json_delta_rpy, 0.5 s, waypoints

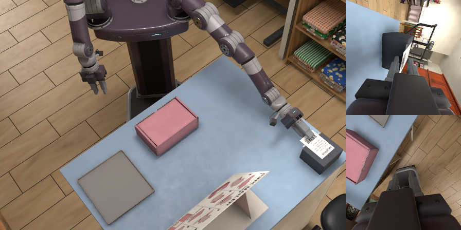R 411 -179 185, 18 10 -98, -13 -98 -13, 30. L 647 666 78, 77 58 -27, 21 17 96, 25. Base. Camera 1498 178 1584, -55 -3 -83, 5 100 -7

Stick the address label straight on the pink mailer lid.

{"right": {"position": {"x": 0.2, "y": 0.2, "z": -0.1}}, "left": {"position": {"x": -0.8, "y": 0.1, "z": -0.2}, "rotation": {"roll": 0.1, "pitch": 0.7, "yaw": 0.0}, "grip": 0.00}}
